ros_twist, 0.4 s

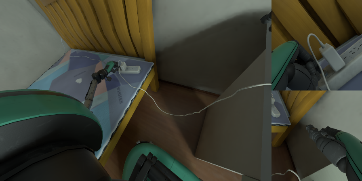R 500 -61 856, 14 17 -98, 64 74 22, 23, tips 68 88 86, 31 122 114, 5 130 121, -20 123 115, -44 104 100. L 563 643 522, 61 6 -79, -79 -7 -61, 0, tips 21 -44 80, 17 -47 124, 6 -44 74, -10 -40 66, -22 -39 60. Base. Head 39 35. Camera 262 56 1009, 29 52 -81, 56 -77 -29

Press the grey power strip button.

right_twist: {linear: {x: 0.000, y: 0.000, z: 0.000}, angular: {x: 0.00, y: 0.00, z: 0.00}}
right_gripper: {position: 0.023}
right_thumb: {thumb_x: 0.000, thumb_y: 0.000, thumb_z: 0.000}
right_index: {index_x: 0.000, index_y: 0.000, index_z: 0.000}
right_middle: {middle_x: 0.000, middle_y: 0.000, middle_z: 0.000}
right_ring: {ring_x: 0.000, ring_y: 0.000, ring_z: 0.000}
right_little: {little_x: 0.000, little_y: 0.000, little_z: 0.000}
left_twist: {linear: {x: 0.001, y: 0.000, z: -0.026}, angular: {x: 0.00, y: 0.00, z: 0.00}}
left_gripper: {position: 0.000}
left_thumb: {thumb_x: 0.000, thumb_y: 0.000, thumb_z: 0.000}
left_index: {index_x: 0.000, index_y: 0.000, index_z: 0.000}
left_middle: {middle_x: 0.000, middle_y: 0.000, middle_z: 0.000}
left_ring: {ring_x: 0.000, ring_y: 0.000, ring_z: 0.000}
left_little: {little_x: 0.000, little_y: 0.000, little_z: 0.000}
cmd_vel: {linear: {x: 0.000, y: 0.000}, angular: {z: 0.000}}
head: {pan: 0.00, tilt: 0.00}
